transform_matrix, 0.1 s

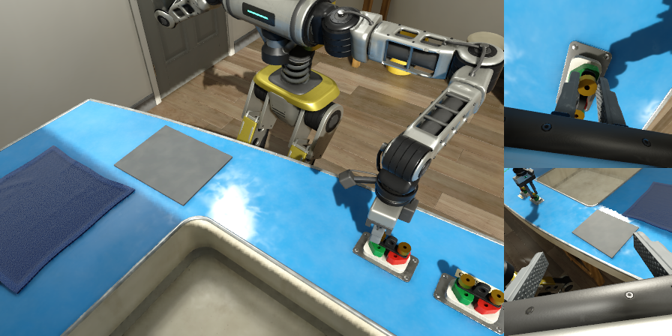R 250 -246 323, 46 77 -44, 86 -50 2, 110. L 315 540 61, -1 0 -100, -97 -23 0, 23. Base. Camera 784 671 688, -48 -51 -72, -71 70 -3
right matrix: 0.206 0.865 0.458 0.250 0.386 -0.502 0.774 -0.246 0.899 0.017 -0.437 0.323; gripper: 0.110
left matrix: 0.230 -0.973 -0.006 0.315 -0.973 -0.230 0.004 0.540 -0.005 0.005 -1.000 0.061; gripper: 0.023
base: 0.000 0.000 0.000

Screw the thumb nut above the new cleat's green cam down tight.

left matrix: -0.254 -0.967 -0.003 0.313 -0.967 0.254 0.006 0.540 -0.005 0.005 -1.000 0.061; gripper: 0.017
